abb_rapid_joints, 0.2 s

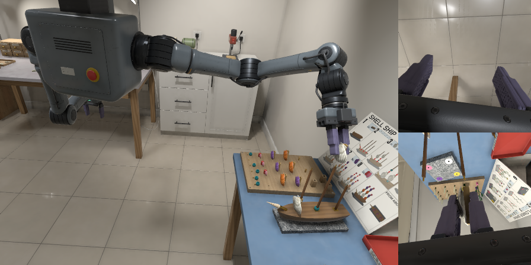R joints 64 57 79 71 83 -1 -54, -102 -844 1055, -61 -21 -77, 32 -95 0, 19. L joints 0 2 15 99 10 -99 -25, 415 370 710, 0 0 -100, 0 100 0, 94. Torso joints 388. Base. Camera -758 -571 1430, 84 18 -51, 25 -97 6
T_ROB_R: MoveAbsJ [63.8,57.2,79.2,71.2,83.3,-1.4,-54.0], vmax, fine, tool0;
T_ROB_R: g_MoveTo 18.6;
T_ROB_L: MoveAbsJ [0.0,1.6,15.1,98.7,9.7,-99.2,-24.7], vmax, fine, tool0;
T_ROB_L: g_MoveTo 94.0;
Set_torso [388.0];
Set_base [0.0,0.0,0.0];

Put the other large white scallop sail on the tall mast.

T_ROB_R: MoveAbsJ [63.3,56.6,80.4,71.7,82.4,-1.3,-53.9], vmax, fine, tool0;
T_ROB_R: g_MoveTo 0.0;
